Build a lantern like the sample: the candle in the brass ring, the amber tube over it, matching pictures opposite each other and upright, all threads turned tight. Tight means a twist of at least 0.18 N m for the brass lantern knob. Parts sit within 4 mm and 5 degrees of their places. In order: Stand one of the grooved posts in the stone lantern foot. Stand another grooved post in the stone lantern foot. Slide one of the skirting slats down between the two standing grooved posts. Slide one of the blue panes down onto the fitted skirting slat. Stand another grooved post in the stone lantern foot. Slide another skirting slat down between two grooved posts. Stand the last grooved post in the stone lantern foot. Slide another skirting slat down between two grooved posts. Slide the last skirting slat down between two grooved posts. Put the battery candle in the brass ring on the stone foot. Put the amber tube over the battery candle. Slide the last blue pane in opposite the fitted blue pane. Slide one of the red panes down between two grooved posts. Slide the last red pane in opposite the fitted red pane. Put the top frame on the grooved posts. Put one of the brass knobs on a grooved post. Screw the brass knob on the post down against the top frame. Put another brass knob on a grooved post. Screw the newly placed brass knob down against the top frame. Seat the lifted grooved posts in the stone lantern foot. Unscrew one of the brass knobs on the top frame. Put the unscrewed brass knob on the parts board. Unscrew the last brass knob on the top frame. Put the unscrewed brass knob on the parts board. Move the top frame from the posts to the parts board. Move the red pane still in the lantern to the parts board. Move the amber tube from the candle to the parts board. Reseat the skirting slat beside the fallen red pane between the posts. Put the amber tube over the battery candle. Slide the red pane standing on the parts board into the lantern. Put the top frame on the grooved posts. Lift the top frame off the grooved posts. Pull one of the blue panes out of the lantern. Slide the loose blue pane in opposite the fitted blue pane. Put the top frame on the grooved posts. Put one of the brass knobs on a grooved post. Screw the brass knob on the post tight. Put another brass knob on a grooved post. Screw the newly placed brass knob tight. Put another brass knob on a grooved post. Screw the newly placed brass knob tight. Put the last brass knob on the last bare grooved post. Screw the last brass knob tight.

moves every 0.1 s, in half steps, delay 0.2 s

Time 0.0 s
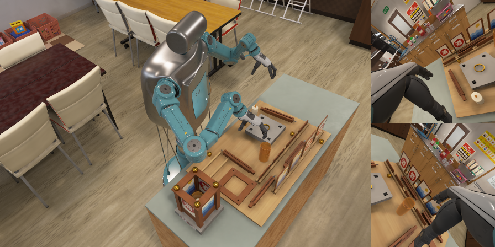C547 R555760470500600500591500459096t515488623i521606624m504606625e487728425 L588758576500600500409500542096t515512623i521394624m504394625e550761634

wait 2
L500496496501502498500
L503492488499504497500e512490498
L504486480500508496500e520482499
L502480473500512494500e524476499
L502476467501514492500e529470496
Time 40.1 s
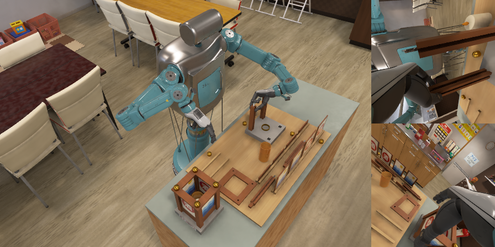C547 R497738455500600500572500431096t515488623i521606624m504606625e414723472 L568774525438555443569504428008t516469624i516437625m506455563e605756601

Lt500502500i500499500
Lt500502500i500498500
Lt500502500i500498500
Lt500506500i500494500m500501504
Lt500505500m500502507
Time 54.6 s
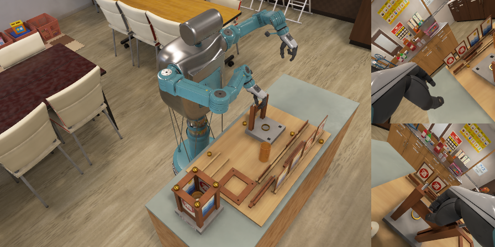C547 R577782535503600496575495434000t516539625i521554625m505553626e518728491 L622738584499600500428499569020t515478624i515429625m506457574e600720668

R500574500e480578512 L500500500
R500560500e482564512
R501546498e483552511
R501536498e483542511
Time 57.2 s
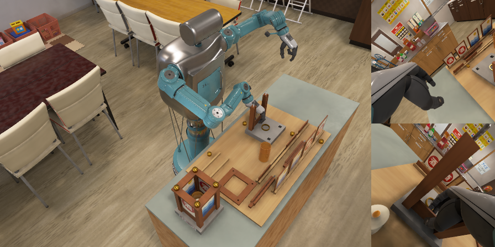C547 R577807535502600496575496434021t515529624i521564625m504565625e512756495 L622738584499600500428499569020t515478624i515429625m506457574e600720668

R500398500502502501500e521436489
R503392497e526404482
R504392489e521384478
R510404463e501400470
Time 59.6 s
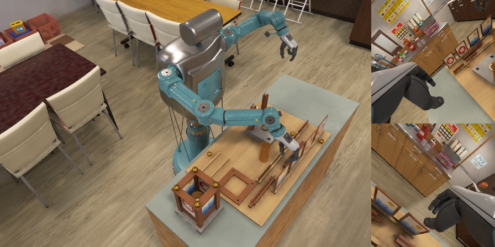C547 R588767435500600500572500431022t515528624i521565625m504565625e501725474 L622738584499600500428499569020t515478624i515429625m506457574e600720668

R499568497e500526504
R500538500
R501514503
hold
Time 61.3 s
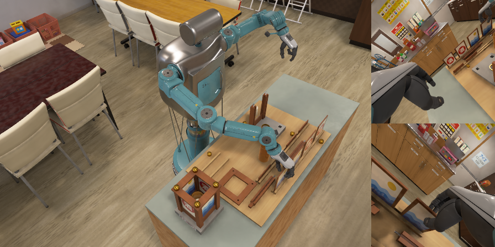C547 R588792433500600499572500431022t515528624i521565625m504565625e503737477 L622738584499600500428499569020t515478624i515429625m506457574e600720668

Rt500504500i500495500m500495500
Rt500506500i500494500m500495500
Rt500506500i500494500m500495500
Ri500494500m500495500
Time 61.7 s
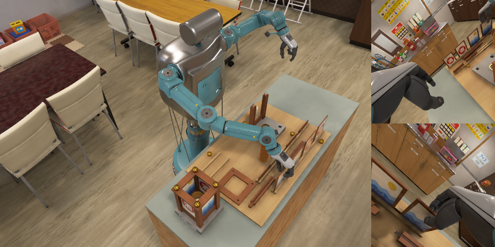C547 R588792433500600500572500431014t516532625i521560626m504560625e503737477 L622738584499600500428499569020t515478624i515429625m506457574e600720668

Rt500505500i500494500m500495500
Rt499506500i500494500m500495500
Rt500504498i500497498m500499499
Rt501511496i499493497m500498498
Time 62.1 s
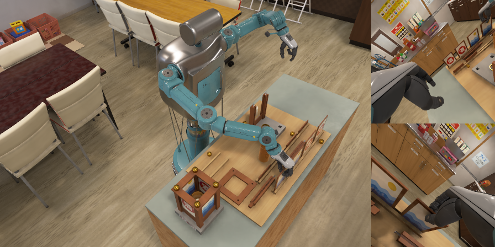C547 R588792433500600499572500431003t516537625i521554626m504555626e503737477 L622738584499600500428499569020t515478624i515429625m506457574e600720668

Rt502518493i499490495m500496497
Rt502519492i499488495m500495497
Ri499487495m500494497
Rt502518493
hold
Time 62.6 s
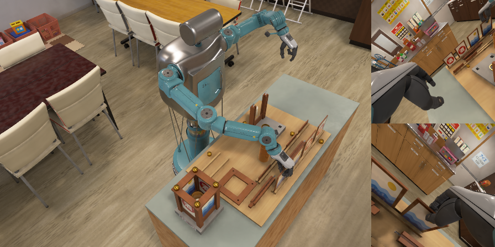C547 R588792433500600499572500431000t516539624i522553626m504554625e503737477 L622738584499600500428499569020t515478624i515429625m506457574e600720668

hold
R500480500
R500460500
R500450500
R497456501
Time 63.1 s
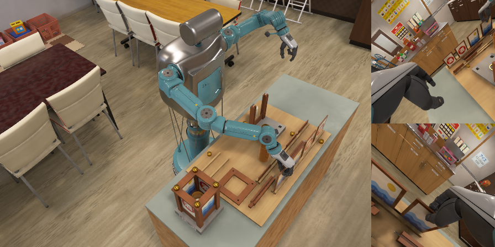C547 R588790433500600499572500431000t516539624i523553626m504554625e502736476 L622738584499600500428499569020t515478624i515429625m506457574e600720668

R500474500
R500492500
R502500501502500501500
hold
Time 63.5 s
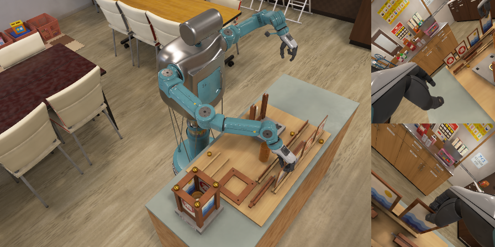C547 R587782433500600499572500431000t516539624i523553626m504554625e501733475 L622738584499600500428499569020t515478624i515429625m506457574e600720668

hold
hold
hold
R496476526
R493452555499502497500
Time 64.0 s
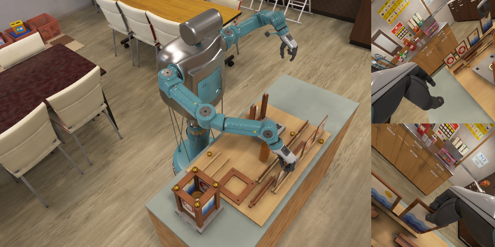C547 R588782433500600500572500431000t516539624i523553626m504554625e502732475 L622738584499600500428499569020t515478624i515429625m506457574e600720668

R490438574e464474471
R491436584
R492438591
R491440593500500500500
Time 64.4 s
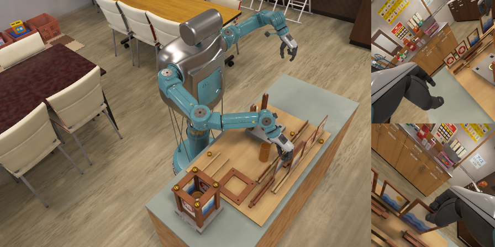C547 R586772445501600499571499430000t516539624i523553626m504554625e496730471 L622738584499600500428499569020t515478624i515429625m506457574e600720668

R491442595
R490444597500502500500i497487494
R491448600
R492450602e523470513
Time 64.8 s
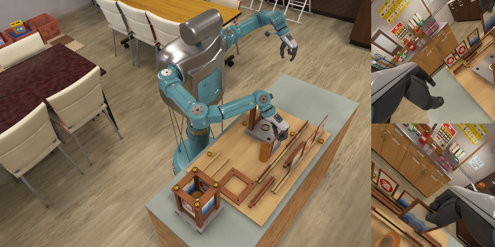C547 R584760464502600498571498430000t516539624i522553626m504554625e494725469 L622738584499600500428499569020t515478624i515429625m506457574e600720668

R490452601e528468517 Le497496503
R490454603500500500500e532470523
R490456603e536466529
R490458603500502500500e534448533
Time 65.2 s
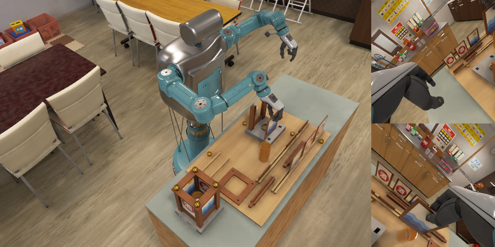C547 R582749486502600498571497429000t515539624i520553625m504554625e499719472 L622738584499600500428499569020t515478624i515429625m506457574e600720668

R490458601e530430538
R490458601500500500500e528422543
R490458603500500500500e524412554
R490460601e523420561
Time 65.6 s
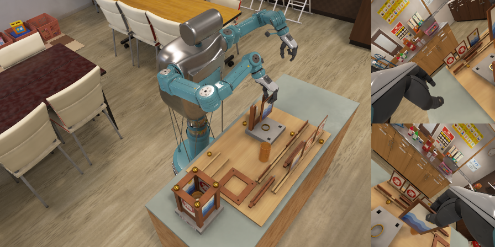C547 R580740508503600498570497429000t515539624i520553625m504554625e505708478 L622738584499600500428499569020t515478624i515429625m506457574e600719668

R491466595500502500500e520428564
R492480585e515438562
R494508558e509462542
R497532529e508492518
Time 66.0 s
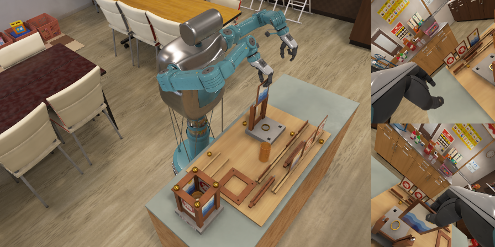C547 R578733529503600497569496428000t515539624i520553625m504554625e510691491 L622738584499600500428499569020t515478624i515429625m506457574e600719668

R499526508
R499510502
hold
hold
